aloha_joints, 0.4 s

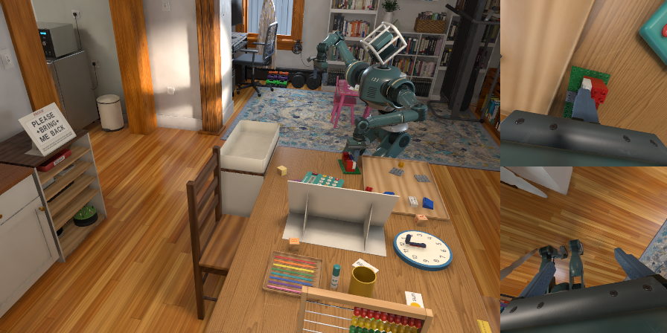R joints -7 129 31 122 -47 84 -136, 320 -266 1055, 0 0 -100, 0 -100 0, 110. L joints 93 70 -104 88 -88 80 88, 462 438 820, 0 0 -100, 94 -34 -1, 0. Torso joints 303. Base. Camera 1614 1900 1768, -30 -82 -49, -94 34 1
[1.632, 1.214, -1.809, 1.542, -1.543, 1.396, 1.544, 0.00, -0.130, 2.256, 0.537, 2.135, -0.818, 1.473, -2.379, 1.00, 0.303, 0.000, 0.000, 0.000]

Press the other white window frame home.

[1.602, 1.201, -1.817, 1.526, -1.548, 1.361, 1.542, 0.00, -0.140, 2.266, 0.542, 2.126, -0.814, 1.470, -2.381, 1.00, 0.302, 0.000, 0.000, 0.000]
